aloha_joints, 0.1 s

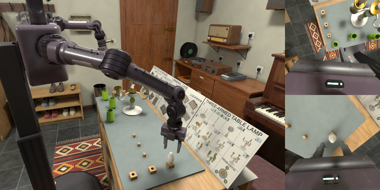R joints 86 62 -124 59 -56 17 61, 470 -557 132, 0 0 -100, 52 -85 0, 54. L joints 121 63 -120 94 -76 14 88, 530 359 370, 17 -11 -98, -53 -85 0, 46. Torso joints 879. Base. Camera -22 -1033 714, 50 76 -41, 84 -55 1
[2.118, 1.105, -2.089, 1.635, -1.321, 0.247, 1.539, 0.42, 1.506, 1.080, -2.167, 1.027, -0.974, 0.293, 1.071, 0.49, 0.879, 0.000, 0.000, 0.000]

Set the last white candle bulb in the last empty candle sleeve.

[2.117, 1.104, -2.089, 1.634, -1.320, 0.248, 1.539, 0.42, 1.434, 1.041, -2.157, 0.971, -0.922, 0.314, 1.081, 0.49, 0.879, 0.000, 0.000, 0.000]
